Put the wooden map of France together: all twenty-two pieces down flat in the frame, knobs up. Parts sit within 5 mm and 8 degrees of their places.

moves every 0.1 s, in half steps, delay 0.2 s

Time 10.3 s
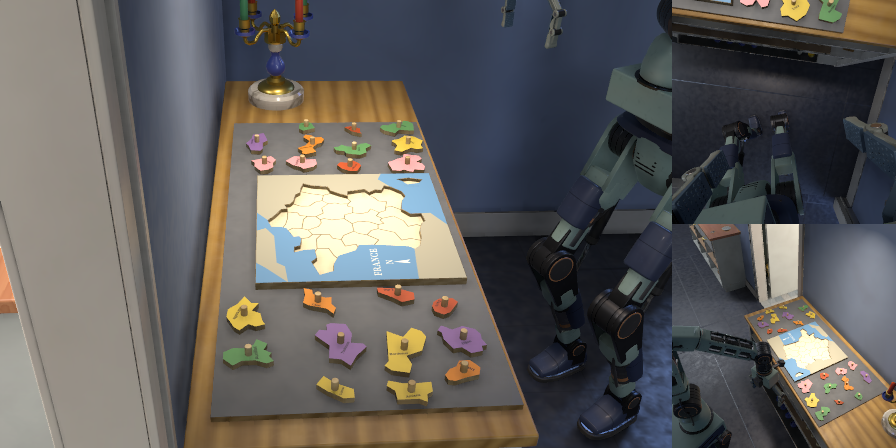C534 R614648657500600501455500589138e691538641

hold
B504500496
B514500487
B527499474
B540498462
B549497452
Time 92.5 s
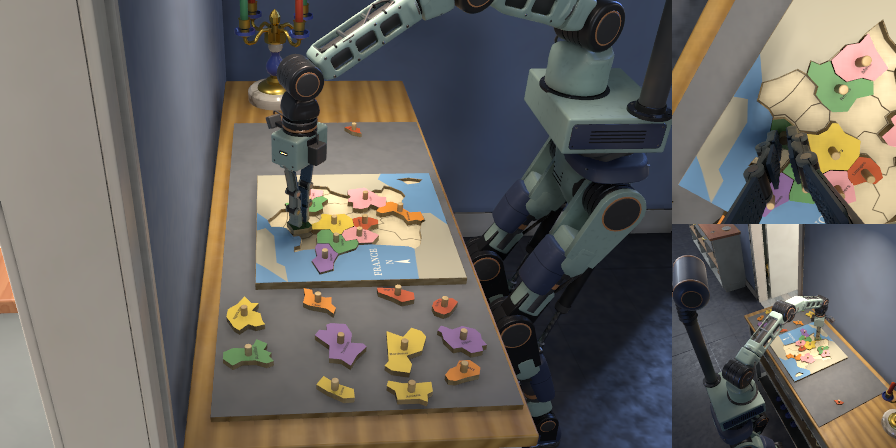C534 R488702552500600500559500581010e562599585

R500504500
hold
hold
R500500500500500500514
hold
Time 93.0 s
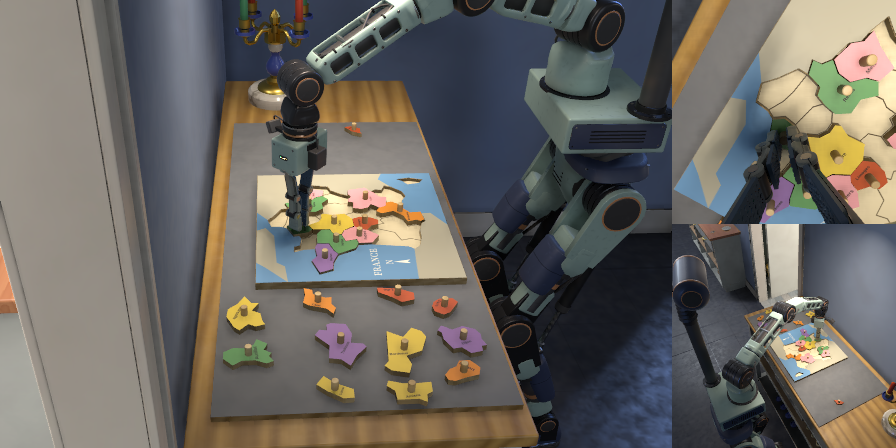C534 R488704552500600500559500581010e562600585

hold
hold
hold
hold
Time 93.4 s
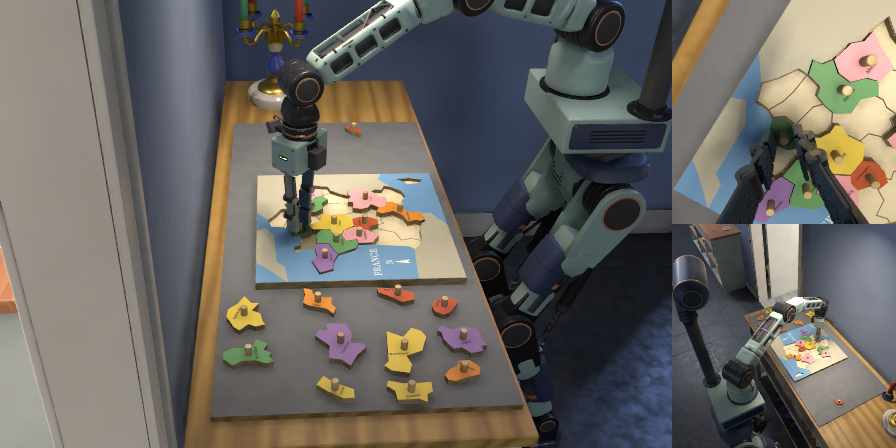C534 R488704552500600500559500581024e562600585

R500490500
R500472500
R503464506500498500500
R505472514500496500500
R508484536501490499500
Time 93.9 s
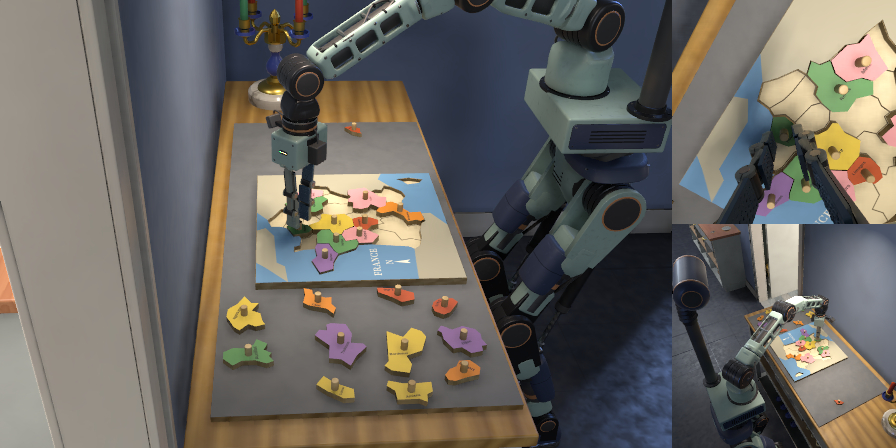C534 R488701552499600500559500581024e562598585

R515492560501482499500
R521494584500476500500
R527496603500470500500
R529498614500466500500
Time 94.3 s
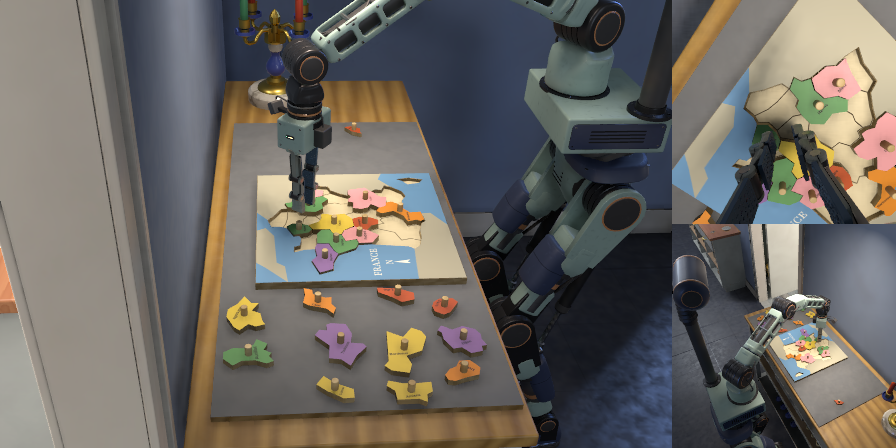C534 R491697562500600500550500587024e564590589

R531500619501464499500
R531500616501464499500
R531500616501464499500
R529500614500466497500
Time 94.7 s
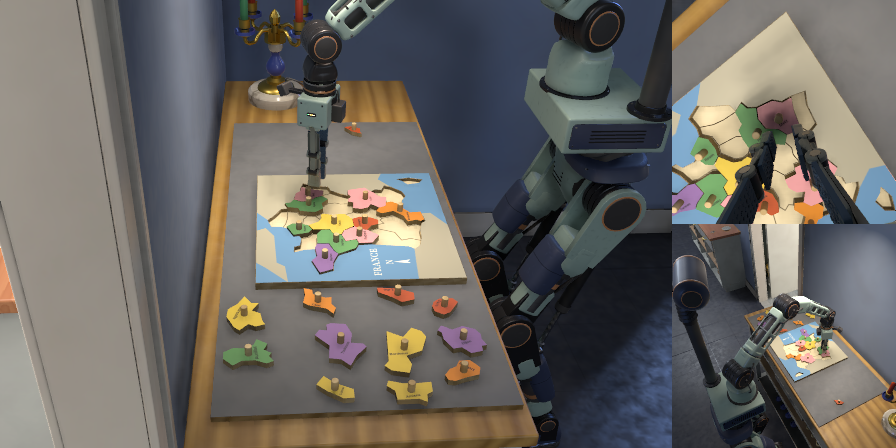C534 R497697587499600500526500597024e566577603

R531500619500464497500
R531500616501464499500
R531500616501464499500
R531500616500464500500
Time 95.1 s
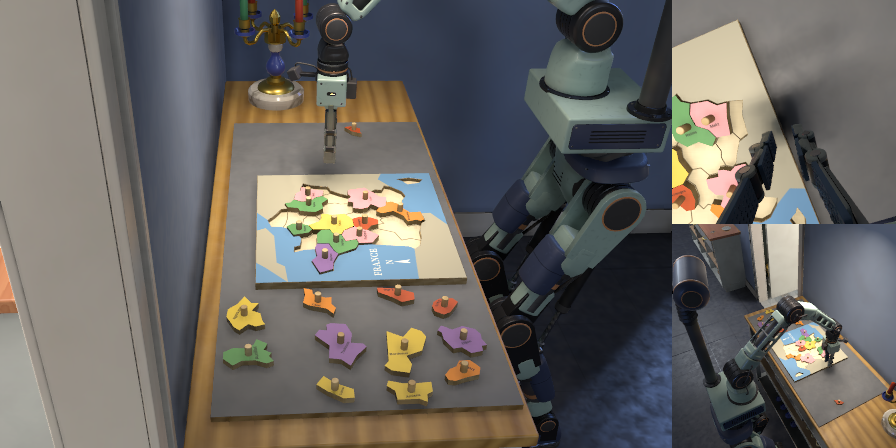C534 R504697612500600500499500600024e568569618

R532500617500464500500
R531498616501466499500
R531500616501466499500
R528500607501466499500
